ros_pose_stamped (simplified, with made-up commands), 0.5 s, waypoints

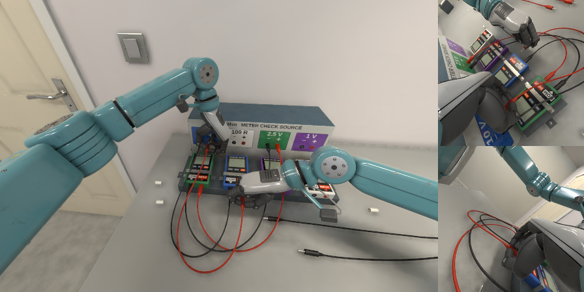R 444 -21 43, 3 34 -94, -3 94 34, 0, tips 18 36 106, 19 56 108, 7 45 63. L 586 86 94, 1 44 -90, 3 90 44, 0, tips 18 -36 105, 19 -56 107, 7 -45 63. Base. Head 6 38. Camera 194 9 421, 79 8 -61, 10 -100 0
right_pose: {position: {x: 0.4441, y: -0.0208, z: 0.0430}, orientation: {x: -0.010, y: 0.985, z: 0.173, w: 0.018}}
right_gripper: {position: 0.0000}
right_thumb: {thumb_x: 0.0181, thumb_y: 0.0358, thumb_z: 0.1058}
right_index: {index_x: 0.0188, index_y: 0.0557, index_z: 0.1076}
right_middle: {middle_x: 0.0066, middle_y: 0.0447, middle_z: 0.0631}
left_pose: {position: {x: 0.5856, y: 0.0862, z: 0.0943}, orientation: {x: 0.018, y: 0.974, z: 0.226, w: 0.001}}
left_gripper: {position: 0.0000}
left_thumb: {thumb_x: 0.0183, thumb_y: -0.0359, thumb_z: 0.1054}
left_index: {index_x: 0.0187, index_y: -0.0558, index_z: 0.1075}
left_middle: {middle_x: 0.0066, middle_y: -0.0446, middle_z: 0.0628}
base: {forward: 0.0000, left: 0.0000, turn_left: 0.000}
head: {pan: 0.100, tilt: 0.659}

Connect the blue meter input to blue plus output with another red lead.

right_pose: {position: {x: 0.4508, y: -0.0184, z: 0.0324}, orientation: {x: -0.009, y: 0.985, z: 0.174, w: 0.020}}
right_thumb: {thumb_x: 0.0191, thumb_y: 0.0478, thumb_z: 0.1005}
right_index: {index_x: 0.0218, index_y: 0.0418, index_z: 0.0976}
right_middle: {middle_x: 0.0066, middle_y: 0.0448, middle_z: 0.0631}
left_pose: {position: {x: 0.5955, y: 0.0846, z: 0.0842}, orientation: {x: 0.017, y: 0.974, z: 0.225, w: 0.005}}
left_thumb: {thumb_x: 0.0201, thumb_y: -0.0480, thumb_z: 0.1002}
left_index: {index_x: 0.0219, index_y: -0.0420, index_z: 0.0976}
left_middle: {middle_x: 0.0066, middle_y: -0.0446, middle_z: 0.0627}
base: {forward: -0.0001, left: 0.0000, turn_left: 0.000}
